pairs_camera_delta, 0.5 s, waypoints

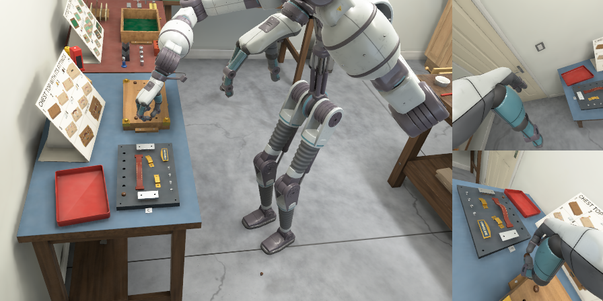R -321 -134 1683, -10 77 63, -67 41 -61, 2, tips 24 41 134, 27 70 136, 8 55 81. L 62 -169 979, -10 76 64, 86 -26 44, 119, tips 21 14 152, 30 -130 154, 6 -130 154. Base. Camera 1906, 10 -76 -64

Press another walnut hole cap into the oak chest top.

R: position x=+11 y=-37 z=+67 rotation rx=-0.5 ry=+4.5 rz=+3.6 grip=-2 thumb thumb_x=+1 thumb_y=+5 thumb_z=-3 index index_x=+1 index_y=-4 index_z=-2 middle middle_x=+0 middle_y=+0 middle_z=+0 | L: position x=+0 y=+0 z=+0 rotation rx=-0.1 ry=+0.0 rz=-0.1 | base forward=+0 left=+0 turn_left=+0.0
